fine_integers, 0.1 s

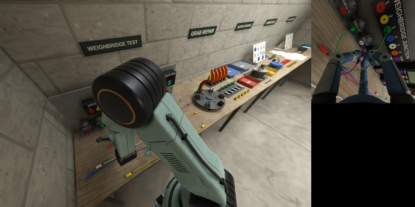R 479 203 1008, 90 8 -42, 28 -85 44, 8, tips 0 -14 145, 6 4 142, -12 10 146. Base. Camera 40 167 1567, 62 -38 -69, -52 -85 0
47887,20318,100759,23607,7246,15442,821,0,-1365,14531,637,353,14234,-1205,957,14572,0,0,0

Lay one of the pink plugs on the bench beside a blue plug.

48117,16106,101359,23536,5031,14708,0,0,-731,14234,441,253,14222,-501,162,14167,4,-1,-1
